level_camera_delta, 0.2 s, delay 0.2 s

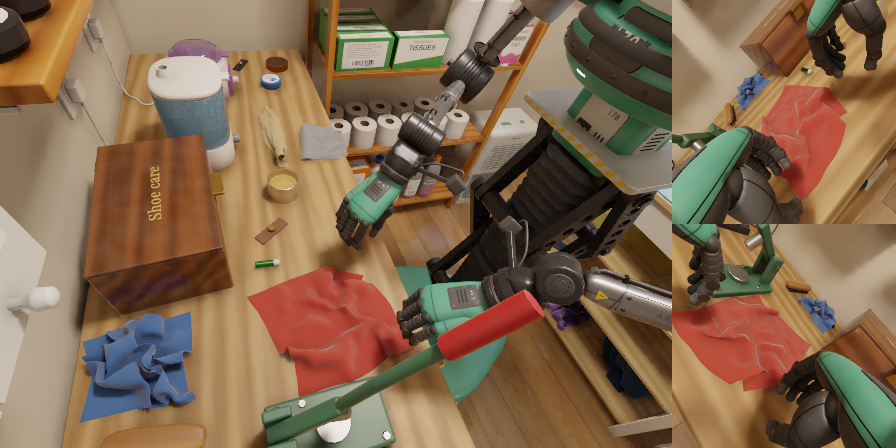R 111 535 401, 0 100 1, -76 1 -65, 30, tips 15 25 125, 21 69 125, 4 69 125, -12 70 121, -28 72 109. L 203 533 229, -4 100 -1, 100 4 -4, 36, tips 15 -21 124, 21 -72 125, 4 -72 126, -12 -73 122, -27 -75 109. Base. Camera 614, 7 78 63, 100 -10 0

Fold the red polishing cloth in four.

R493525487501501499506t500497500i500503501m500503501r500503500l500503500 L493524490501498495502t500501500i500499500m500499500r500499500l500500500 B500500500
